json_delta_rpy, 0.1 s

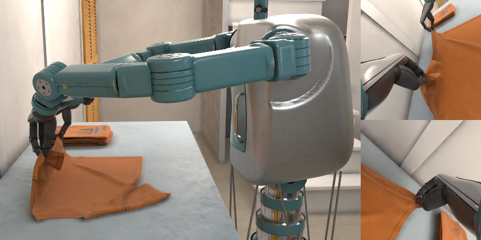R 684 -205 863, 5 0 -100, 100 0 5, 0, tips 14 44 122, 21 55 125, 3 54 123. L 656 147 914, 2 -3 -100, -57 82 -3, 0, tips 17 -45 122, 21 -57 126, 4 -51 123. Base. Camera 411 1287 1247, -8 -97 -22, -100 8 1

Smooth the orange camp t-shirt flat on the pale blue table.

{"right": {"position": {"x": 3.1, "y": -0.2, "z": 2.4}, "rotation": {"roll": 0.5, "pitch": -0.7, "yaw": 0.0}}, "left": {"position": {"x": 9.2, "y": -0.3, "z": 4.1}, "rotation": {"roll": -0.9, "pitch": -0.6, "yaw": -0.1}}}
